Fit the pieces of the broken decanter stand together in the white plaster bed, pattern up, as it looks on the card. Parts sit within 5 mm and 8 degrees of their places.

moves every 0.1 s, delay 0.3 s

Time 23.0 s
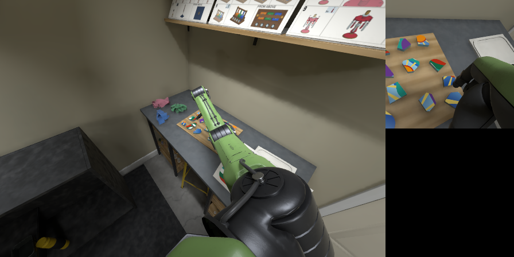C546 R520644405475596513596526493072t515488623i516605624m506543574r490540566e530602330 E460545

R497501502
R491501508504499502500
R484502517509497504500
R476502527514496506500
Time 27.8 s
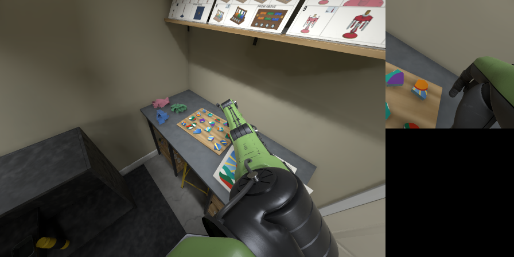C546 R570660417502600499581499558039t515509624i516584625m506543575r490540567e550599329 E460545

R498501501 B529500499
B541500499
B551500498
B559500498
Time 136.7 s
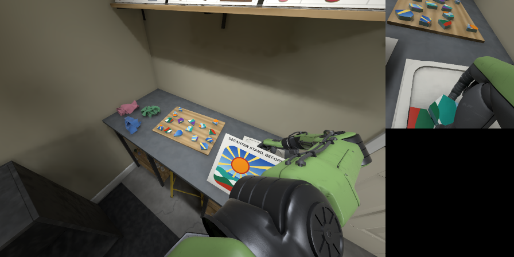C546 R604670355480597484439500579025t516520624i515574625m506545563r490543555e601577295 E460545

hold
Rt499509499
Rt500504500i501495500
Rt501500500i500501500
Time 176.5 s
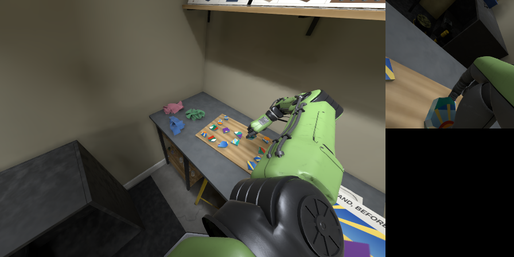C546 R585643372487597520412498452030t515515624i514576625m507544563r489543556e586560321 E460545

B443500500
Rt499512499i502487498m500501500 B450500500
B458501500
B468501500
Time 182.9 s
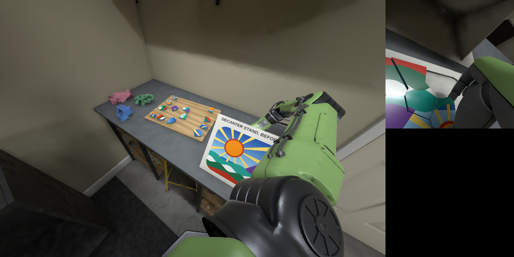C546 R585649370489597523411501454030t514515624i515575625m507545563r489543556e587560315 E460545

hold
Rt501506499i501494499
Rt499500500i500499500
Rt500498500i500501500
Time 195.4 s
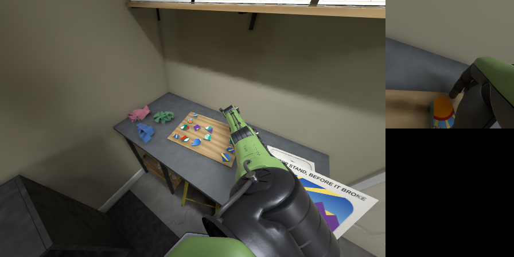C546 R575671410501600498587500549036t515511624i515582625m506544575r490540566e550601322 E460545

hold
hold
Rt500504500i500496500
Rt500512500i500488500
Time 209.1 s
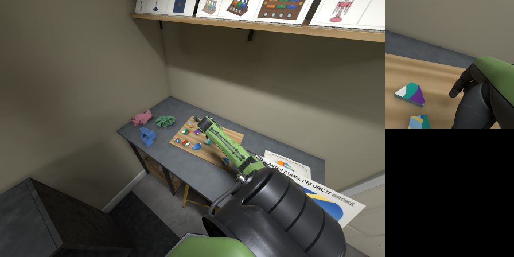C546 R530662386491599515580498560039t515509624i515584626m506543574r490540566e558621300 E460545

B500500555
B500500541
R500501498 B500500522
R500502501500500500500
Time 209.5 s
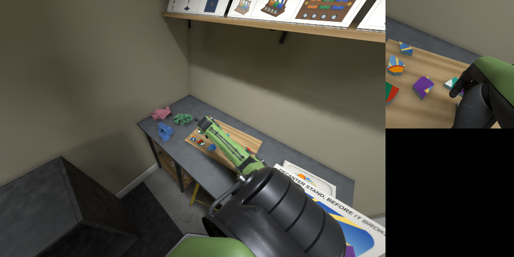C546 R530662386491599514580499560039t515509624i515584626m506543574r490540566e559621300 E460545

R501506506
hold
hold
hold
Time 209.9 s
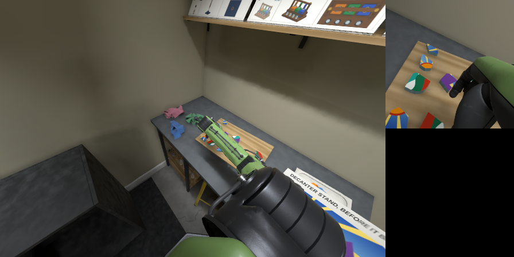C545 R531661391491598515580498560039t515509624i515584626m506543574r490540566e559621309 E460545

hold
hold
hold
hold
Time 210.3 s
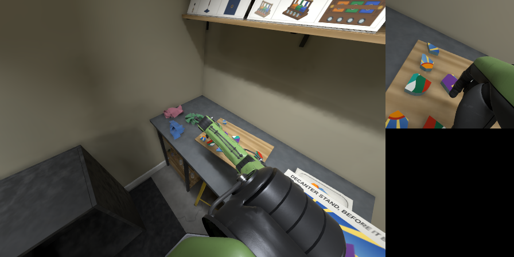C546 R531663391491599514580498560039t515509624i515584626m506543574r490540566e557621306 E460545

hold
R497499498
R497498499
R497499500
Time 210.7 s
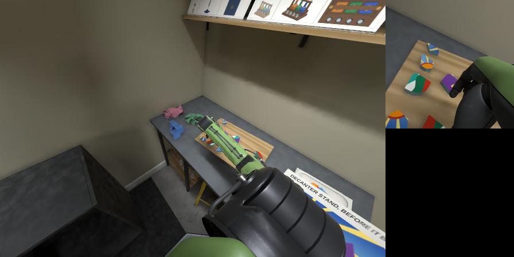C546 R531663391491599514580498560039t515509624i515584626m506543574r490540566e557621306 E460545

hold
hold
hold
hold
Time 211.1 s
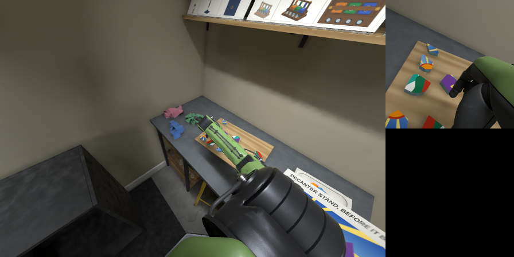C546 R531662391491599515580498560039t515509624i515584626m506543574r490540566e557621307 E460545

hold
hold
R497502500
hold
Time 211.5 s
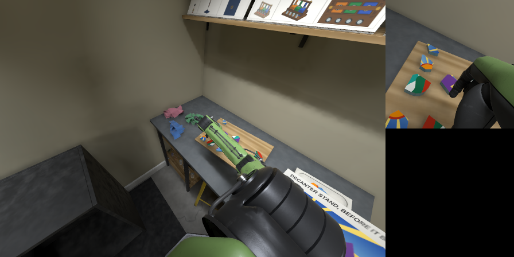C546 R531662391491599514580498560039t515509624i515584626m506543574r490540566e557621307 E460545

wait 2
R498503500
R498509500e499508501
R498518500e499517501
R498526500e499523501
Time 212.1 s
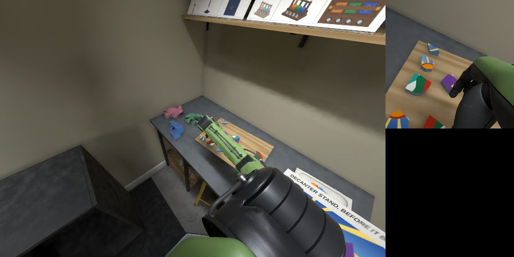C546 R531662391491599514580499560039t515509624i515584626m506543574r490540566e557621307 E460545

R498529500e498524500
R497529499e498524500
R497525499e499524500
R498518499e500522502
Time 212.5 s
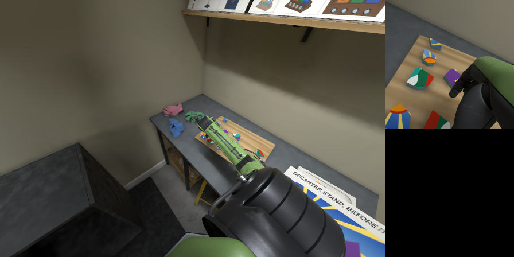C546 R531663391491599514580499560039t515509624i515584626m506543574r490540566e557620307 E460545

R498509500
hold
hold
R498502499
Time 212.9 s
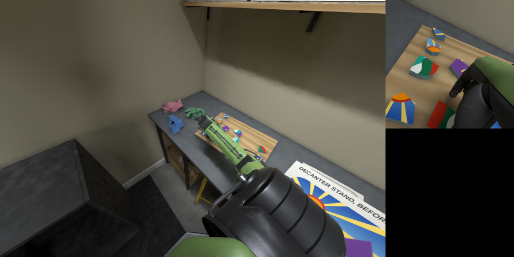C546 R531662391491599514580498560039t515509624i515584626m506543574r490540566e557620307 E460545

hold
R498503499
R498507499
R499512499499500500500
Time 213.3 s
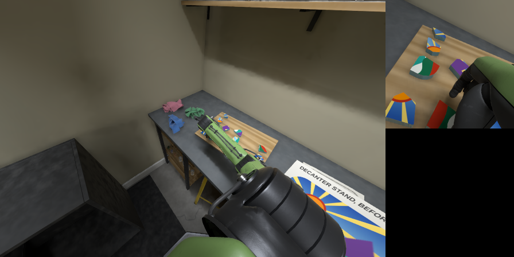C546 R531662391491599514580498560039t515509624i515584626m506543574r490540566e557621307 E460545

R499514499499500501500
R498512499
R498509499501500501500
R498506499
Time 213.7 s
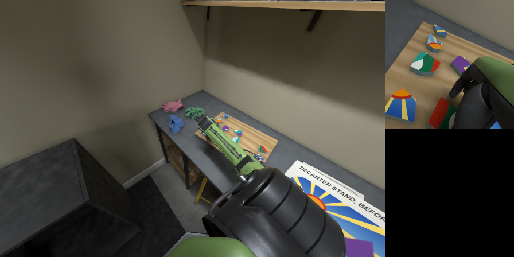C546 R531665391491599513580499560039t515509624i515584626m506543574r490540566e557622306 E460545

R498504499
hold
hold
hold
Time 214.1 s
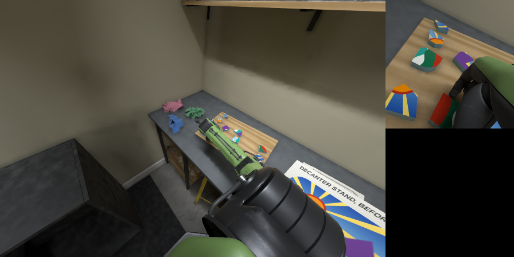C546 R531668391489598514580500560039t515509624i515584626m506543574r490540566e557622306 E460545

Rt500509500i500493500
Rt500513500i500489500
Rt500507500i500492500
Rt501504500r500500499
Rt501507499i502493499m500500497r500500497
Rt501511498i502490498
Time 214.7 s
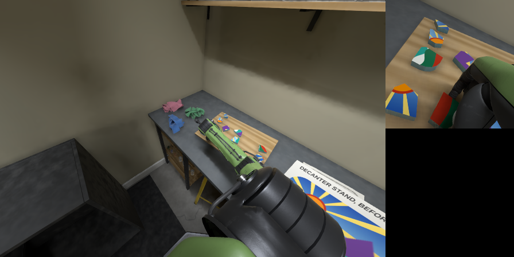C546 R531668391489598514580500560030t515516624i515578626m506543574r490540566e557622305 E460545

R498500500m500500497r500500497
R498497499t500512498i500488498m500500497r500500497
R498491499500500499500m500500497
R498485499500500498500m500500497r500500497
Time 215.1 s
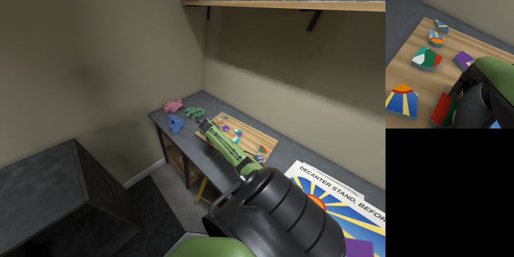C546 R531668391489598514580500560027t515518624i516577625m506543571r490540563e557622305 E460545

R498485500m500500497r500500497
R498492500500500499500
R498498500m500500497r500501498
hold
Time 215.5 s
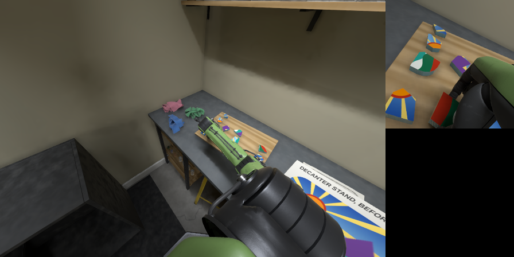C546 R531663391491599514580499560027t515518624i514577625m506543568r490540560e557622306 E460545

hold
R498499499m500501498r500501499
R498494499e499493501
R498489500e499487501
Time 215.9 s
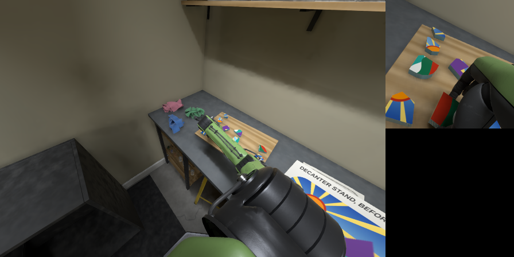C546 R531662391492599514580498560027t515518624i514577625m506543565r490541557e557621307 E460545

R498488500m500501499r499501499e498486501
R498494499
hold
hold
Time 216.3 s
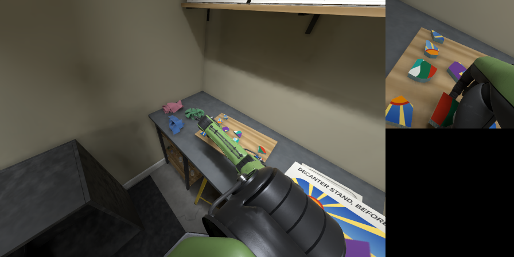C546 R531662391491599514580498560028t515518624i514577625m506544563r490542557e557622307 E460545

hold
hold
hold
B494500500
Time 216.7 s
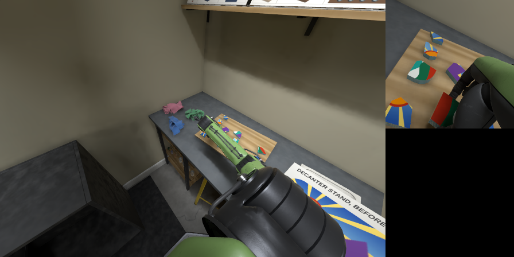C546 R531662391492599514580498560028t515518624i514577625m506545562r489543556e557621307 E460545

B483500500
B469500501
R500498496 B457500502
B447500503
B439500502
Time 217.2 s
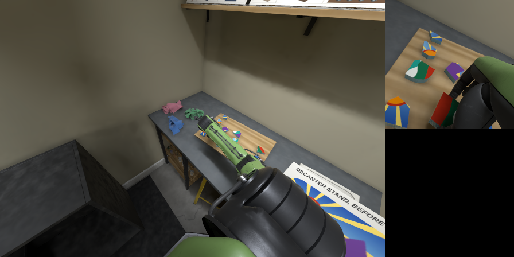C546 R532663390492599514580498560028t515518624i514577625m506545562r489543556e558621305 E460545

B435500502
B433500501
B435500501
B439500500
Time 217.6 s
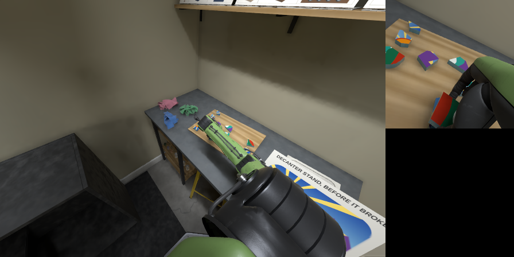C546 R531662391492599514580498560028t515518624i514577625m506545562r489543556e558621307 E460545

B446500500
B456500500
B468500500
B482500500
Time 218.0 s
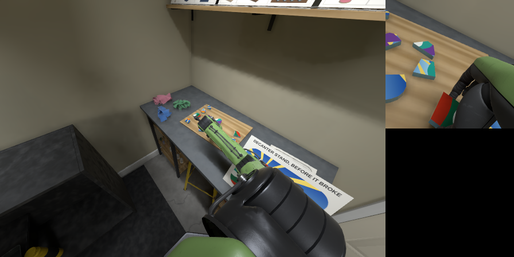C546 R531662391491599514580498560028t515518624i514577625m506545562r489543556e557621307 E460545

hold
hold
hold
hold
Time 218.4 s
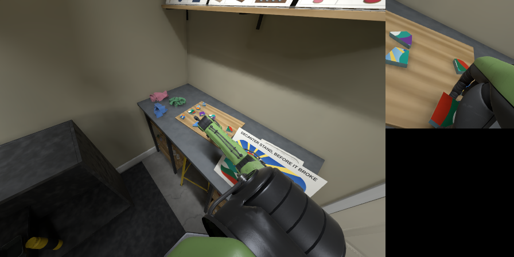C546 R531662391491599514580498560028t515518624i514577625m506545562r489543556e556621308 E460545

hold
hold
hold
hold
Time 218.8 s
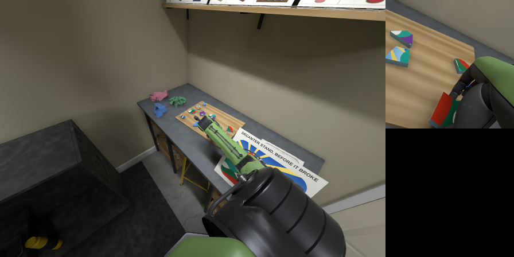C546 R531662391492599514580498560028t515518624i514577625m506545562r489543556e558621307 E460545

R499491508503499500500
R502480518506497499500
R505469529510495499500
R509463534513493498500
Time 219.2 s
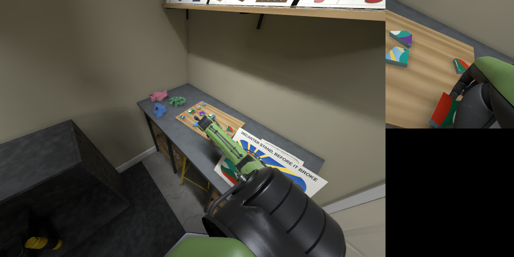C546 R531662391492599514580498560028t515518624i514577625m506545562r489543556e557621307 E460545

R513456538515492497500
R518453539516491496500
R522454538517490494500
R526456537517488492500
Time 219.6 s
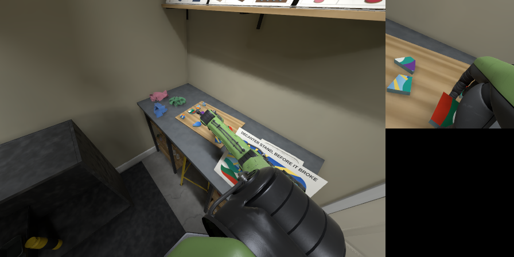C546 R534651402491596526576490565028t514518624i514577625m506545562r489543556e560616311 E460545

R530460534517486490500
R533465531516484489500
R533474525513483488500
R531483518510482487500
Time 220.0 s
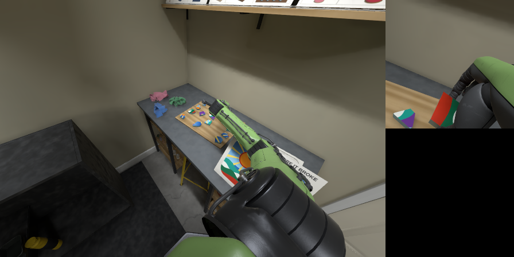C546 R542631419493589546564469570028t514518624i514577625m506545562r489543556e568606315 E460545

R529493511507481487500
R527500505505481487500
R525508498501480488500
R524514493499480488500
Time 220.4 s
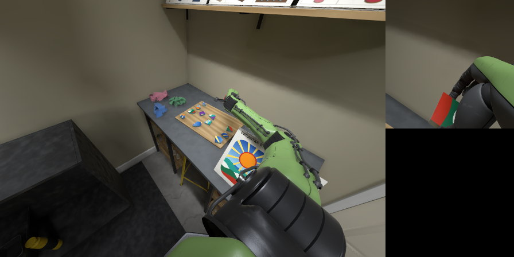C546 R555619431494579560540446574028t514518624i514577625m506545562r489543556e580594315 E460545

R523519486496479489500
R522523480494479489500
R523526473491479490500
R524529467489479491500
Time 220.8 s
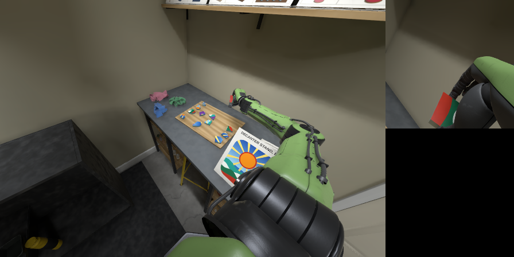C546 R566622432491579561508439579028t514518624i514577625m506545562r489543556e588584313 E460545

R525531460486479491500
R525533454484479492500
R525531450483481493500
R525528447483482495500
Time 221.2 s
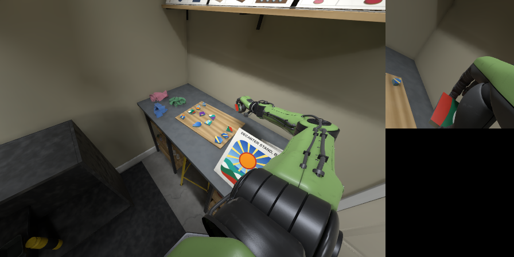C546 R576633422486586549475450583028t514518624i514577625m506545562r489543556e593577312 E460545

R525526444483484496500
R525524443484486496500
R524522442484487497500
R523521441485488498500
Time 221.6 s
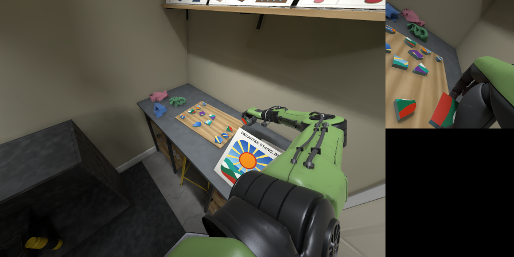C546 R587646403486596524448472581028t514518624i514577625m506545562r489543556e595572311 E460545

R522520439486490500500
R520520439487491501500
R516519443490493501500
R511517451493494501500
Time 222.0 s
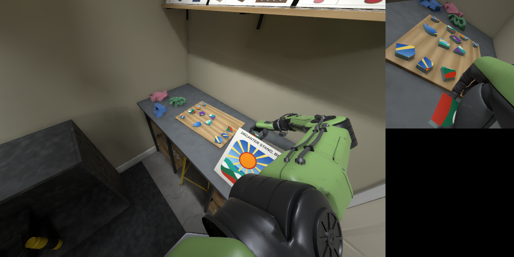C546 R599656379488599501433491573028t514518624i514577625m506545562r489543556e597572308 E460545

R506514460495496502500
R503511470497497502500
R501506483
hold
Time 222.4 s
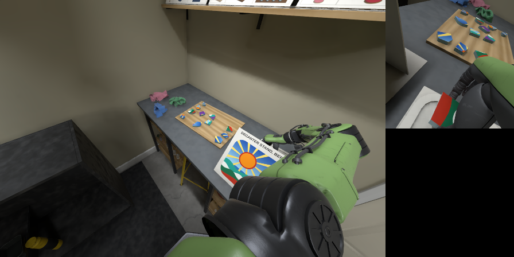C546 R607664357488598486425500566028t514518624i514577625m506545562r489543556e601574302 E460545

R498500498499500500500
hold
hold
R499502500500502499500
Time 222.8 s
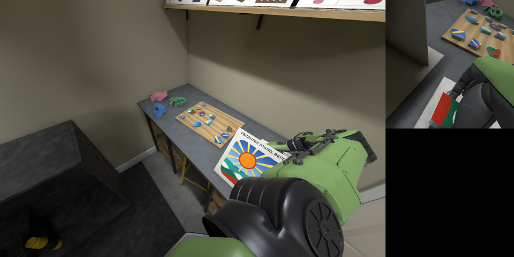C546 R609667349486598483423500564028t514518624i514577625m506545562r489543556e602576299 E460545

R500505500499503499500
R499506499500503499500
R500505499501501498500
R501502499502501498500
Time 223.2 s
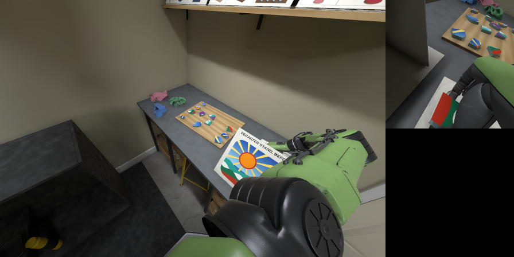C546 R609667349487598483424501565028t514518624i514577625m506545562r489543556e602576299 E460545

R502501498
R503500498502500499500
R502500499
R501500499501500499500
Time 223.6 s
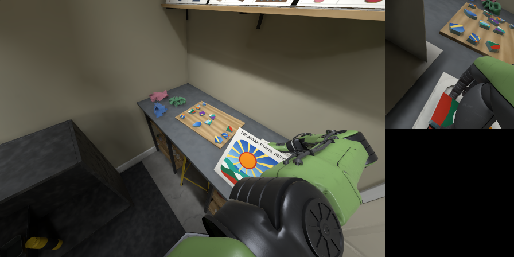C546 R609669349488598484426502567028t515518624i514577625m506545562r489543556e603576299 E460545

hold
hold
Rt500509499i501491499
Rt500503500i501497500
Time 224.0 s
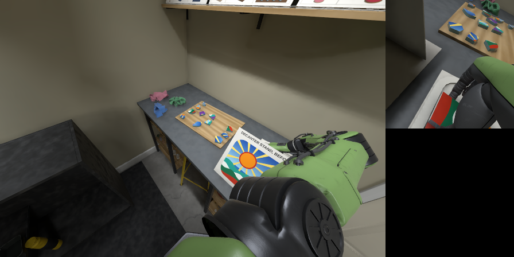C546 R611669350489598485426502567028t515518624i514577625m506545562r489543556e603576298 E460545

Rt500499500i500501500
Rt500498500i500502500
Rt500496500i500503500
Rt500495500i500504500
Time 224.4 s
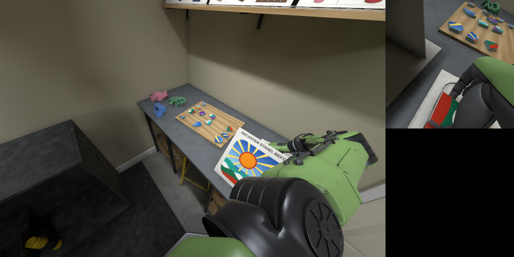C546 R611669350490598485426502567028t515518624i515578625m506545562r489543556e603576298 E460545

R498500498t500495500i500503500
Rt500495500
hold
hold
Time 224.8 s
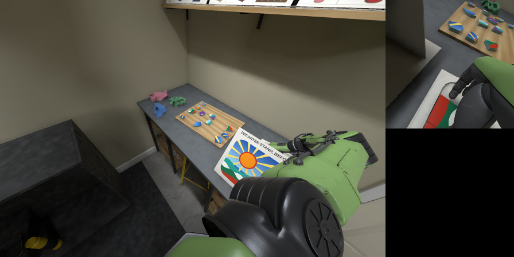C546 R611669350490598485426502567034t516515624i515582625m506545562r489543556e603576298 E460545

hold
R498497498499500501500
R499493499498500502500t499498500
R499488499498500503500t499499500m500499503r500499502
R499485500497499503500t499500500m500499506r501498506
R498489499498499502500t500501500r501497507
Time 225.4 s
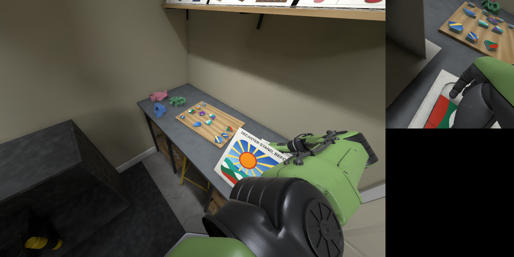C546 R611669349489598485426502567037t516511624i515583625m506545562r489543556e603576298 E460545

Rm500500506r501498506
Rm500500506r500500504
Rr500500503
Rm500500503
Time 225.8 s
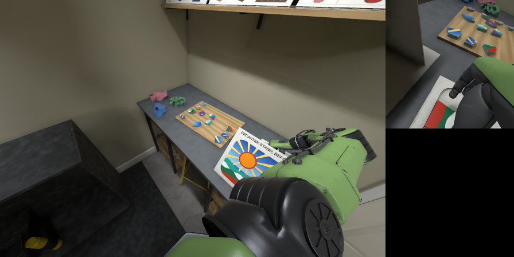C546 R611664350486597481425502566038t515511624i515583625m506544567r490541561e602575300 E460545

hold
R498496505502501499500t500494500i500506500
R499492517505501498500
R498487532509501497500m500500501
